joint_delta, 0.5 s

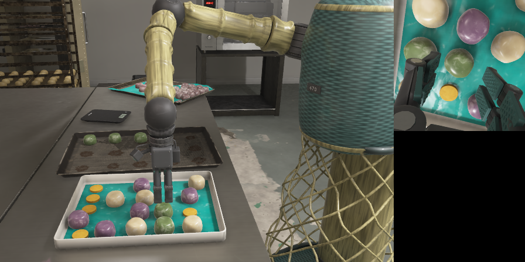R joints 105 19 56 96 103 61 -91, 741 16 87, 0 0 -100, -34 -94 0, 63. Torso joints 690. Base. Camera 1046 842 614, -41 -83 -37, -90 44 1

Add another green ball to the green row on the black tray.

R469492484485475474505498 B500500500
